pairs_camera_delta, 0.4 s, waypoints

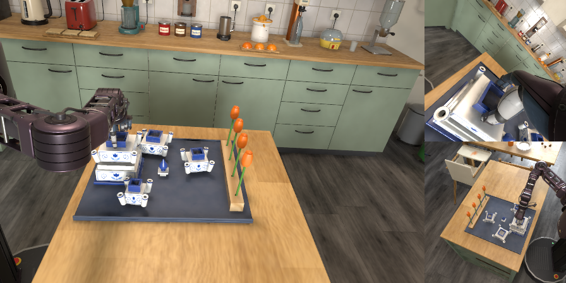R -293 -9 962, -9 84 54, -6 -55 84, 53, tips 13 7 105, 20 72 106, 5 72 105, -9 36 47, -19 35 42. Base. Camera 1534, 9 -84 -54

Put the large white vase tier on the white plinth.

position x=-1 y=+8 z=+5 rotation rx=+0.0 ry=+0.0 rz=+0.1 grip=-15 thumb thumb_x=+0 thumb_y=+11 thumb_z=-1 index index_x=+0 index_y=-6 index_z=-1 middle middle_x=+0 middle_y=-6 middle_z=-1 ring ring_x=+0 ring_y=+0 ring_z=+0 little little_x=+0 little_y=+0 little_z=+0 | base forward=+0 left=+0 turn_left=+0.0
